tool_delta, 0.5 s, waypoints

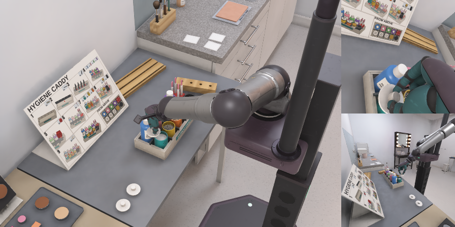R -71 1184 1099, -1 100 1, -42 -2 91, 5, tips 15 33 124, 16 60 126, 7 44 63, -10 43 56, -22 41 51. Base. Camera 1357, 0 71 71, 100 0 0

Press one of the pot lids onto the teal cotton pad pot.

R460523551500500503495t501513496i502487496m500500500r500500500l501500501 B500500500
